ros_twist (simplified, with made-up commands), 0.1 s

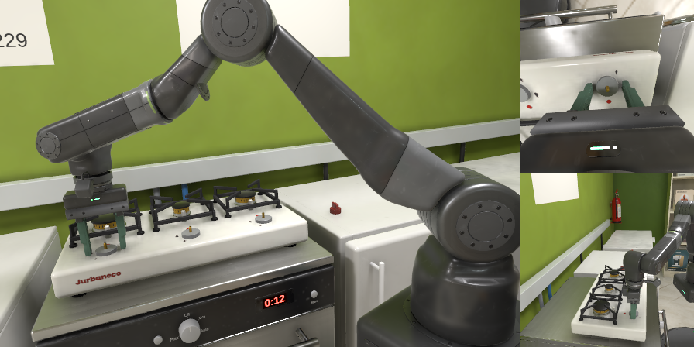R 563 426 935, 0 0 -100, 25 97 0, 55. Base. Camera -159 528 1215, 80 -56 -23, -58 -81 -7

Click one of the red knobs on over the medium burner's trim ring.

twist: {linear: {x: -0.008, y: -0.102, z: 0.160}, angular: {x: -0.01, y: 0.02, z: -0.04}}
gripper: {position: 0.055}
cmd_vel: {linear: {x: 0.000, y: 0.000}, angular: {z: 0.00}}
